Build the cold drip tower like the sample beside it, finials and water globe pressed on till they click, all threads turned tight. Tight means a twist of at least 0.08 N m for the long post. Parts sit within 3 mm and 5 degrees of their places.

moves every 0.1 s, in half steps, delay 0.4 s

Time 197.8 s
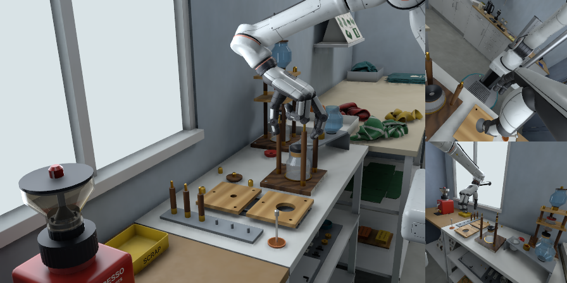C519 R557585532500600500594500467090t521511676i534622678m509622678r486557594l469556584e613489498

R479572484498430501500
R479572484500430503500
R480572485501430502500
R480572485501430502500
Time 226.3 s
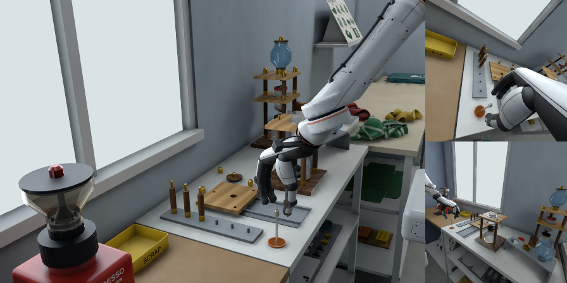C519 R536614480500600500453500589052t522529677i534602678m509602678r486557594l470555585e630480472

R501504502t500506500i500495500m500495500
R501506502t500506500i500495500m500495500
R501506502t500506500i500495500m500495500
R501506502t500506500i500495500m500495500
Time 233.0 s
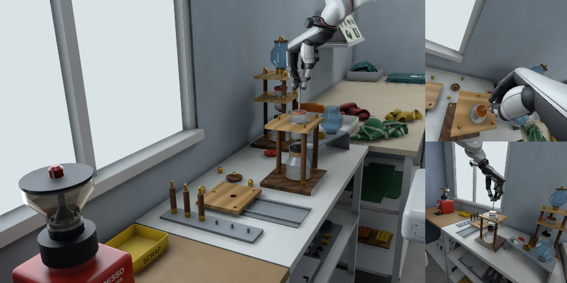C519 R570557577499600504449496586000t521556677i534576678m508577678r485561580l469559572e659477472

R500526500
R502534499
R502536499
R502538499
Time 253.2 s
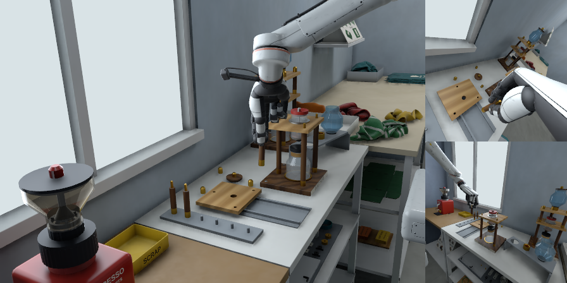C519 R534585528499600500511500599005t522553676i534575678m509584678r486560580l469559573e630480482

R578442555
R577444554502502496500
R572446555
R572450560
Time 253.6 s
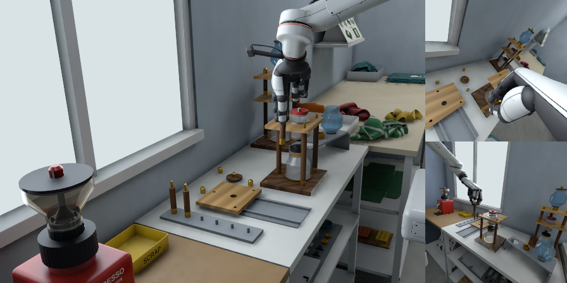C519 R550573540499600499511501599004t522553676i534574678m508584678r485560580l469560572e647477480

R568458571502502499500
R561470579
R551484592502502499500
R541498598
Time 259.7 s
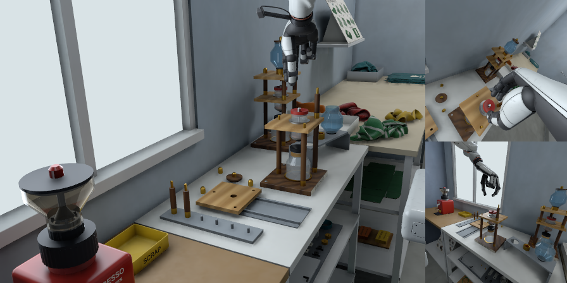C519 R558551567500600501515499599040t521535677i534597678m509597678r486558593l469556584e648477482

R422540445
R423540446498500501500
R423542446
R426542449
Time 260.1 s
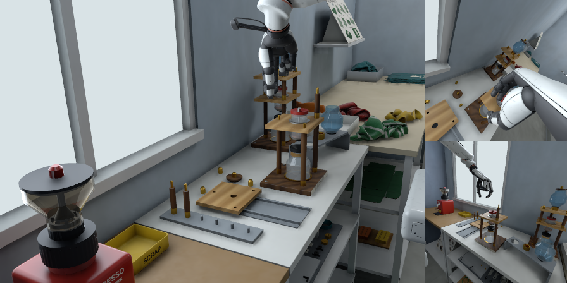C519 R540558554501600501516499599040t521535677i534597678m509597678r486557594l469556584e636479485

R426542452498502504500
R423546452
R426550457
R423554459498500501500
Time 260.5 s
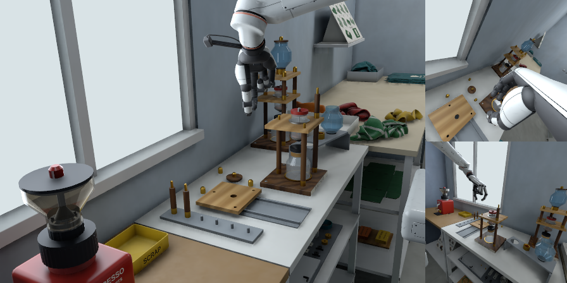C519 R522568541501600501517499599040t521535677i534597678m509597678r486557594l469556584e620483486

R427556464
R427560467500500503500
R429560470500502503500
R428560471
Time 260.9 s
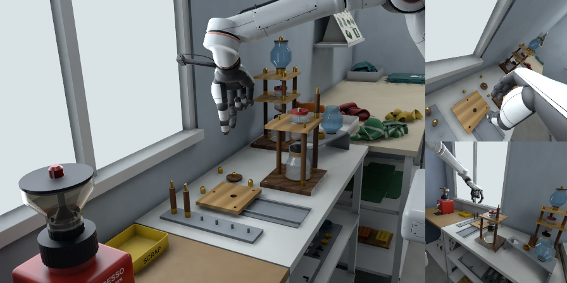C519 R505578530501600500518499598040t521535677i534597678m509597678r486557594l469556584e604492484

R429564472
R440562476500500503500
R465556485
R490544498500502503500
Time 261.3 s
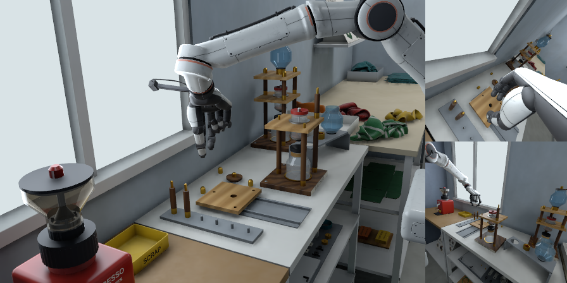C519 R488591522501600501519499598040t521535677i534597678m509597678r486557594l469556584e588506482

R501522504
R503504503
hold
hold
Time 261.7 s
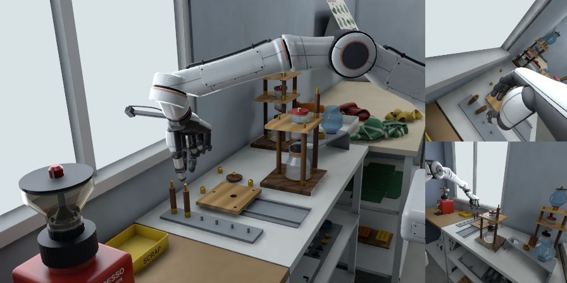C519 R475606516502600501520499598040t521535677i534597678m509597678r486557594l469556584e575524480

hold
hold
R504496502
hold
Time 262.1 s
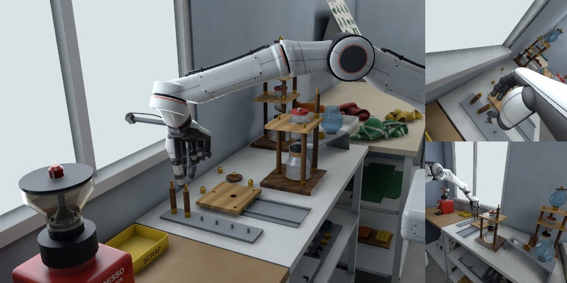C519 R475609516500600500521500598040t521535677i534597678m509597678r486557594l469556584e575525480

R504496502
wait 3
R504510502t500505500i500496500m500496500
R504524502
R503530500t500505500i500496500m500495500
R503528500t500504500i500496500m500496500
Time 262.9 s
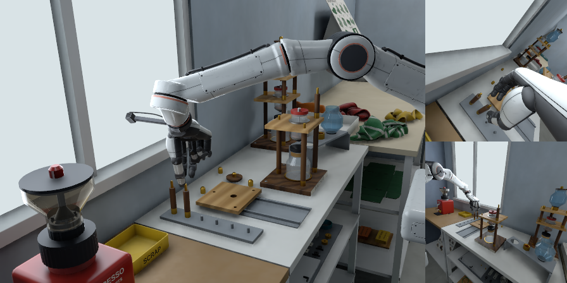C519 R475609517500600500521500598040t521535677i534597678m509597678r486557594l469556584e575524480

R503526500t500504500i500496500m500496500
R503524500t500504500i500496500m500495500
R503520500t500504500i500496500m500495500
R503518500t500504500i500496500m500495500
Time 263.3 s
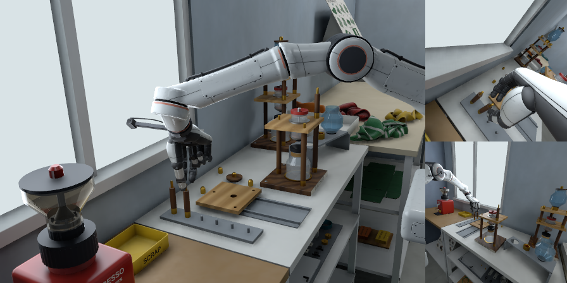C519 R475613517500600500521500598032t521540677i534594678m509593678r486557594l469556584e574525480

R503510500t500504500i500496500m500495500
Rt500504500i500496500m500495500
Rt500504500i500496500m500495500
Rt500504500i500495500m500495500
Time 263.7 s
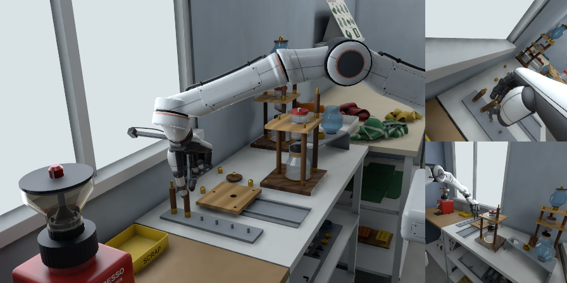C519 R475619517500600500521500598021t521545677i534589678m509587678r486557594l469556584e573527480

Rt499500500i500495500m500495500
Rt500503499i500499499m500499499
R503494500t501509497i499498499m500498498r500501497l501500498
R503476500t501515495i499497498m500496497r500500496l501501496
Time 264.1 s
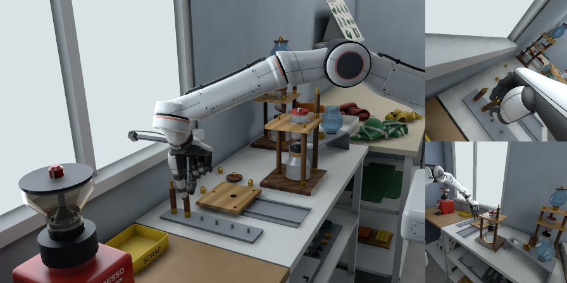C519 R475621517500600500521500598011t522550677i534584678m509581678r486557594l469556584e573528480

R505452503t501515495i499495498m500494497r500500496
R521436516498498501500t501513496i499494498r500500496l501501496
R538434531i498493498r500500496l501501497
R552430545500498500500r500500496l500501497
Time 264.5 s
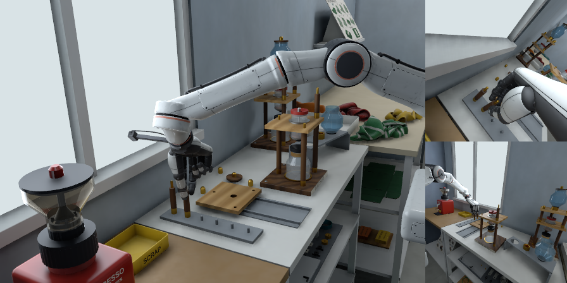C519 R475620517500600500521500598009t522550677i534582678m509580678r486557593l470556584e573528480

R556432550r500501496l500500497
R560434555500498500500r500501496l500501497
R561434554
R565434555t501512497r499501496l500501497
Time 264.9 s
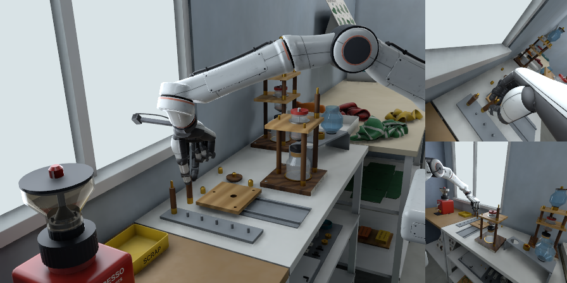C519 R479609520500600500520500598007t522552676i534582678m509580677r486557588l470557579e578518482

R564438554500500497500
R565440558500498497500
R563442559r500502499l500501499
R566444560502500499500
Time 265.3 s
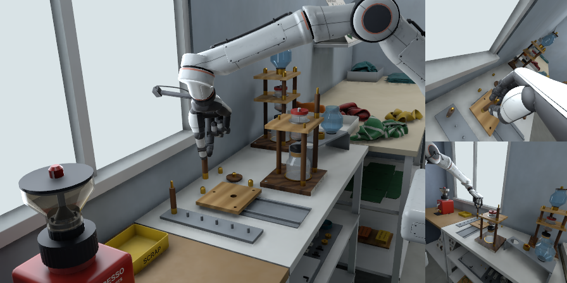C519 R491594532499600500518500598007t522552676i533582678m509579677r486558583l470558575e591503486

R566446560
R567446561502498499500r499502499
R567448561
R567452561
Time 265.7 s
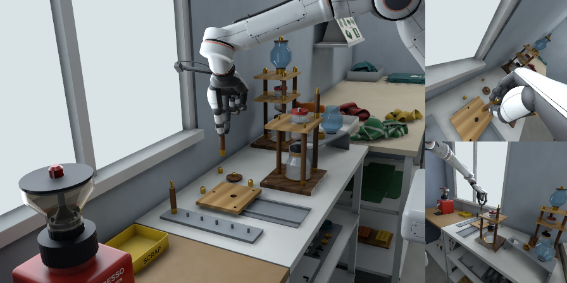C519 R503583543500600499517501599007t522552676i533583678m509579677r486558580l469559573e603493489

R570454562
R573458562
R577464561
R580472561
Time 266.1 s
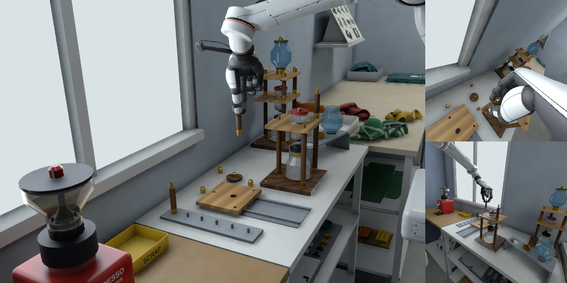C519 R519570558500600500516500599007t522552676i533583678m509579677r486561579l469560572e616486492

R582480560
R580484558
R578490555
R549508535
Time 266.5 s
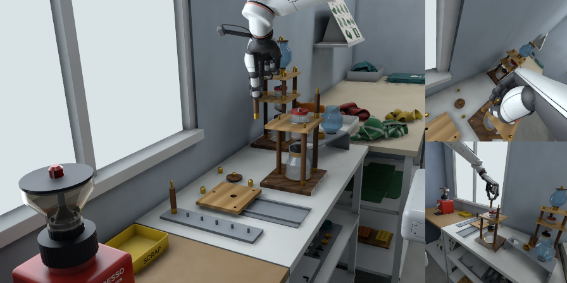C519 R535561572500600500516500599007t522552676i533583678m509579677r485561579l469560572e626482492

R521526514502500499500
R504522502
hold
hold
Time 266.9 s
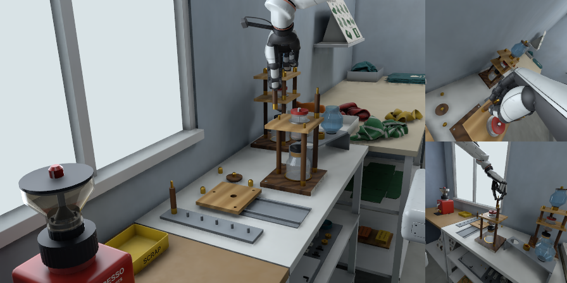C519 R552558586500600499516501599007t522552676i533583678m509579677r485561579l469560572e635479492

hold
hold
hold
hold
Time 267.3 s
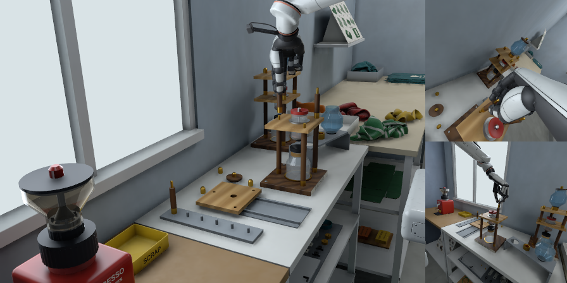C519 R554562588500600500515500599007t522552676i533583678m509579677r485561579l469560572e635479492

R502500496
hold
R502498499
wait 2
R500500497
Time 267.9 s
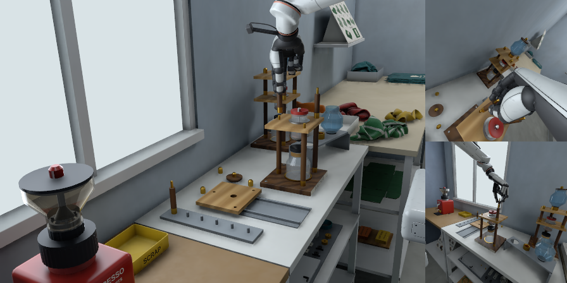C519 R554562587500600500516500599007t522552676i533583678m509579677r485561579l469560572e635479492

R499504496
R499506496
R500504497
hold
Rt500511496
hold
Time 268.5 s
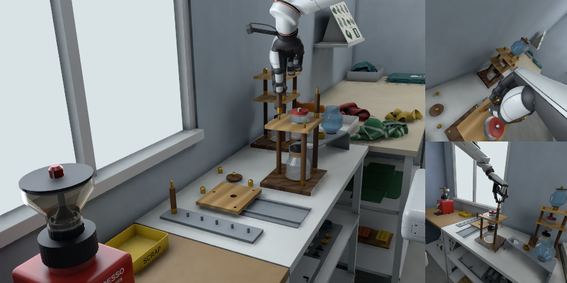C519 R554562587500600500516500599007t522552676i533583678m509579677r485561579l469560572e635479492

hold
R503498500
R503500500
R503502500
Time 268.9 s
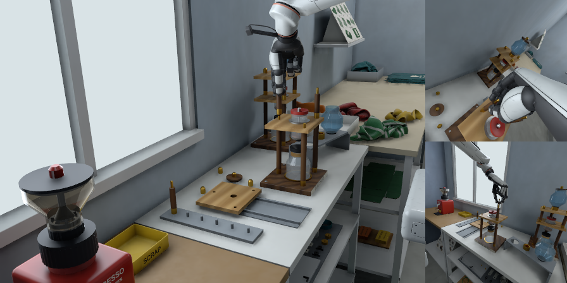C519 R554563587500600500516500599007t522552676i533582678m509579677r485561579l469560572e635479492

R502506499
R502508499
R502508499
R503508497
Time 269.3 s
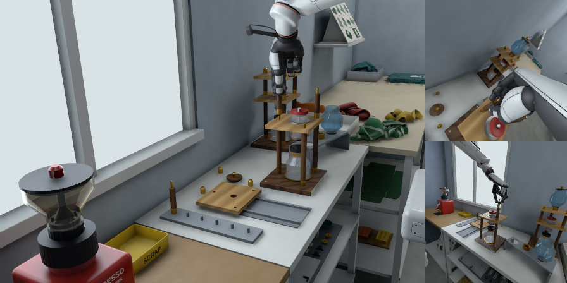C519 R554564587500600500516500599007t522552676i533582678m509579677r485561579l469560572e635479492

R503510497
R503510497
R503510497
R503506497
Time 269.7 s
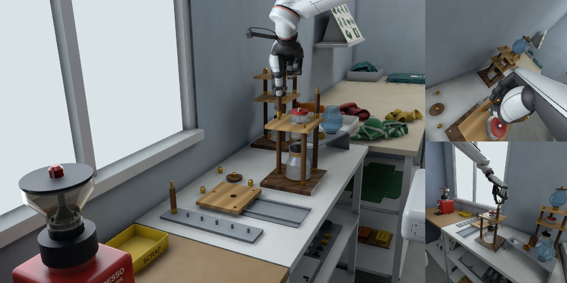C519 R554566587500600500515500599007t522552676i533582678m509579677r485561579l469560572e635480493

hold
hold
Rt500509497i499495498m499496498
R503500500t500503499i500498499m500499499
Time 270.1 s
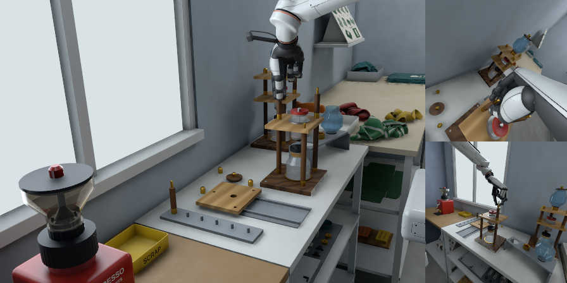C519 R554568587500600500516500599007t522552676i533582678m509579677r485561579l469560572e635480493

Rt500499500i500501500m500501500
R503494497t500499500i500502500m501502500
R503480497t500498500i500502500m500502500
R502464499t500498500i500502500m500502500
R502452499t500494500i500505500m500507500r500499502l500499502
R497446497t500489500i500511500m500512500l500500504
R477442488t500488500i500511500m500514500r500497508l501498505
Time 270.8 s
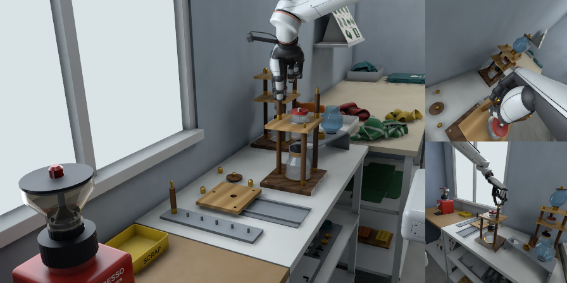C519 R554568586500600500516500599010t522550676i534584678m509581677r485561579l469560572e635480493

R452444475r500498505l502497508
R429458462r501496506l501497506
R416478452t500498500r500497505l500499503
R413504447r500498504l500500503
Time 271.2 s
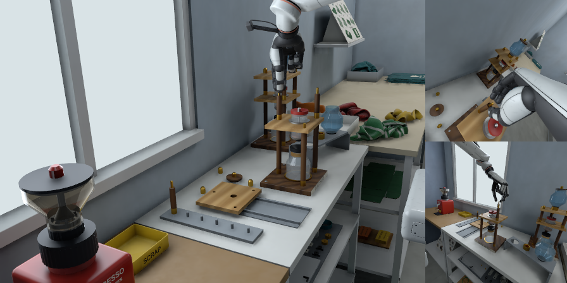C519 R554559586500600500516500599023t521544676i534590678m509588677r486560581l468559574e636479491

R412522442498498501500r500500503l501500502
R420536442r500501502
R424544441r500501502l501499501
R425546442r500501502
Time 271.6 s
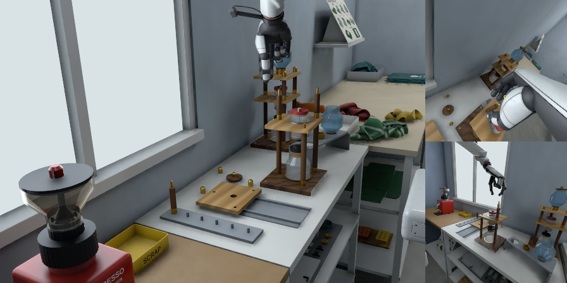C519 R540549579500600500516500599040t521536676i534597678m509598677r486556589l469556582e629481493

R426546444500498503500
R425548442r500501501
R425548442498498501500
R428548445
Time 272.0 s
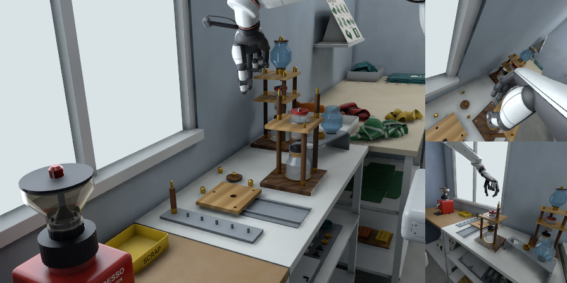C519 R523555567501600500515500599040t521535676i534597678m509598677r486556592l470556584e617486493

R430550446
R430554446500498503500
R430556448
R431558450500498503500
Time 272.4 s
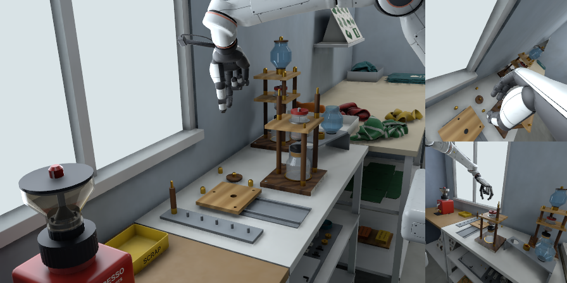C519 R506566554500600500515500599040t521535676i534597678m509598677r486557594l470555584e604493492

R433560451
R436564452498496501500
R437564453
R441562458
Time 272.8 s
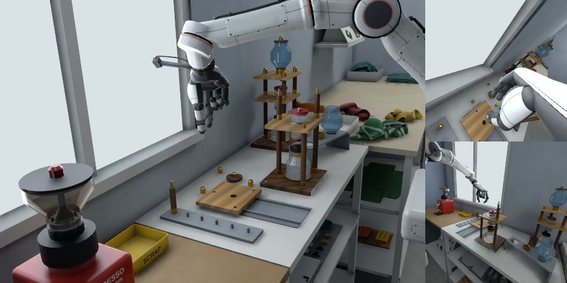C519 R488580540501600500514500599040t521535676i534597678m509598677r486557594l470555584e590505489

R447558463500498503500
R466554476
R486550488
R498532501
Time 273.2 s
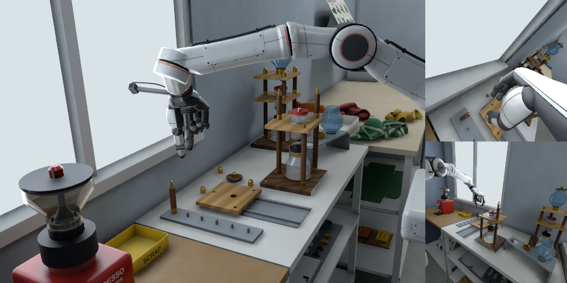C519 R473594529501600500512500599040t521535676i534597678m509598677r486557594l470555584e576522485

R503510503
hold
hold
hold
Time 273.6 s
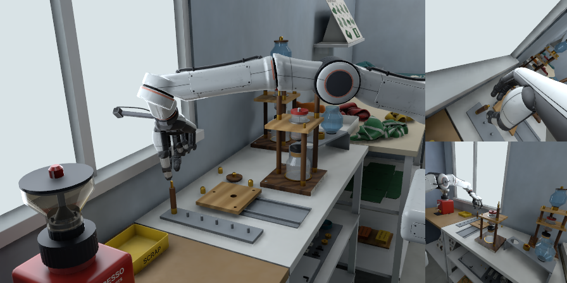C519 R464607523501600500511500599040t521535676i534597678m509598677r486557594l470555584e569538483

hold
hold
R505498503
hold
hold
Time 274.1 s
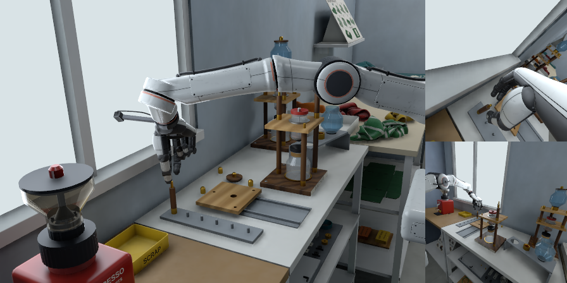C519 R464609523500600500511500599040t521535676i534597678m509598677r486557594l470555584e569538483

hold
R504510499t500502500i500497500m500498500
R504524499t500504500i500496500m500496500
R503530500i500496500
R503528500t500503500i500495500m500496500
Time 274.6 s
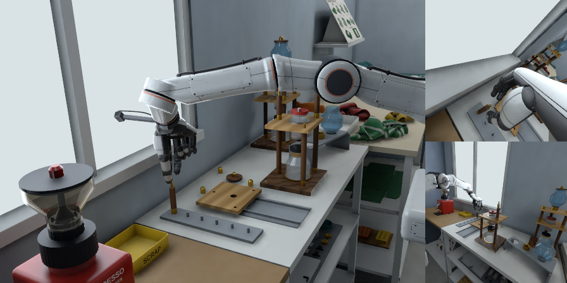C519 R465609523500600500511500599040t521535676i534597678m509598677r486557594l470555584e569538483

R503526500t500503500i500496500m500496500
R503522500i500495500m500496500
R503520500t500503500i500495500m500496500
R504516502t500503500i500495500m500496500
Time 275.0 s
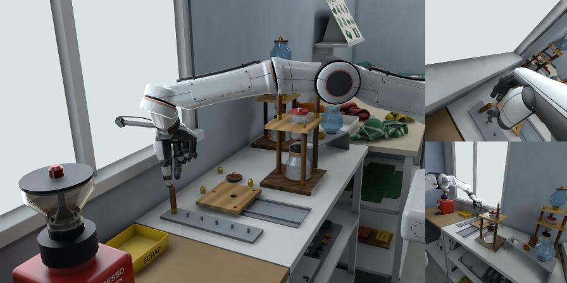C519 R465613523500600500511500599034t521539676i534594678m509594677r486557594l470555584e569538483

R504510502t500503500i500495500m500496500
Rt500503500i500495500m500496500
Rt500503500i500495500m500496500
Rt500504500i500495500m500496500
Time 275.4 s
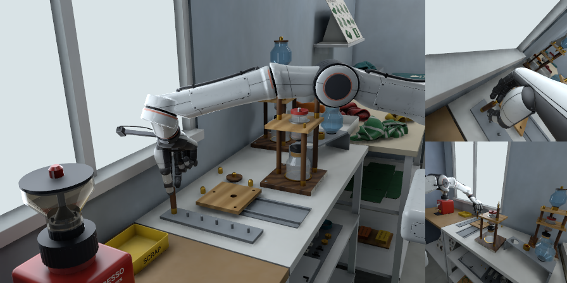C519 R465619523500600500511500599026t521541676i534588678m509590677r486557594l470555584e569540483

Rt500504500i500495500m500496500
Rt500504500i500495500m500496500
R503494500t500501500i500494499m500496500
R503474500t500502499i499498499m500499499
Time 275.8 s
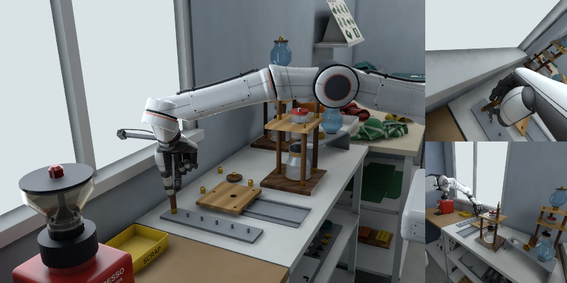C519 R465621523500600500511500599016t522545676i534581678m509584677r486557594l470555584e569540483

R506452501t500508497i499498498m500498498r500501497l500501498
R523434507500506500500t501514496i498497498m499496497r500500496l501500496
R544430513500514500500i499495498r500500496l501501496
R565434520500514500500m500494498r500500496l501501496
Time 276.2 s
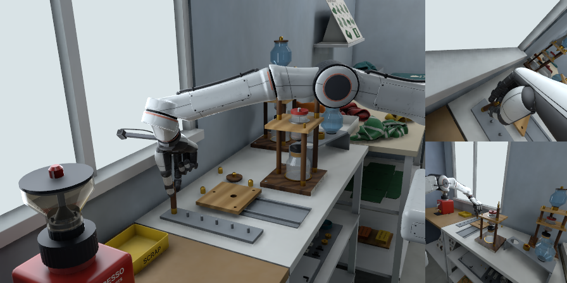C519 R465620523500600500511500599009t522548677i534576678m509581678r486557594l470555584e569540483

R580440523500512500500r500500496l501501496
R590442525499512498500r500500496
R594444527500512497500r499501496l500501497
R592446528500512497500m499493497r499501496l500501497
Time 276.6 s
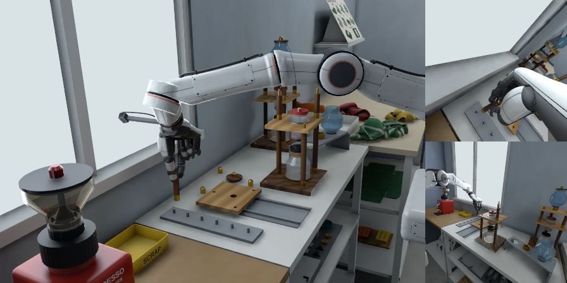C519 R469608525500600500516500599007t522550676i534576677m508581677r486557590l470556581e572531484

R592446528500512497500
R591448530500510497500r500501496l500501497
R592448531500510497500
R592450531500510497500
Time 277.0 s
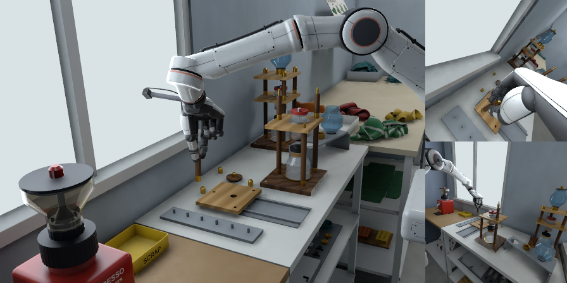C519 R484597529499600500524500597007t522550676i534576677m509581678r486557586l470557577e585509486

R593450533500508497500r499502499
R592450534500508497500
R593448536500508497500
R592450534499508496500r500502499
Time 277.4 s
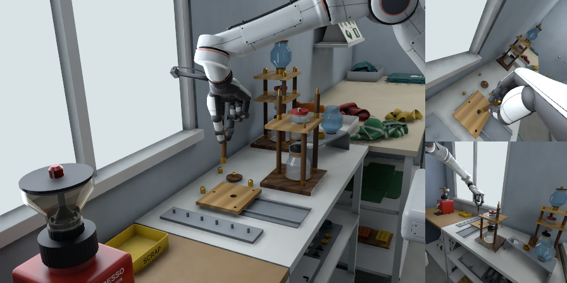C519 R507585537499600500532500595006t522550676i534576677m509581678r486558581l469559573e601494487

R593450533500508497500
R596454533500508497500
R596456533500506497500
R599458533500504497500
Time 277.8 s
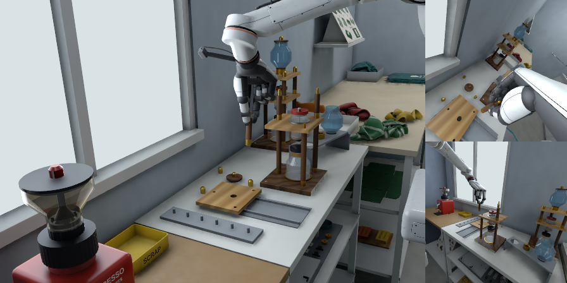C519 R526574544498600500538500593006t522550676i534576677m509581678r485560580l469559573e617485487

R599462533
R595468532
R592476531
R559504519
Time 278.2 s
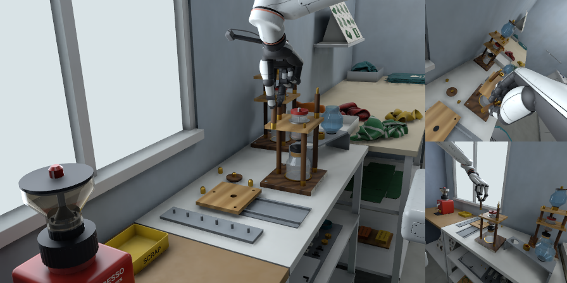C519 R546564551499600500542501591006t522550676i534576677m509581678r486561579l469559573e634479485

R522530508
R501528502
R500512500
hold
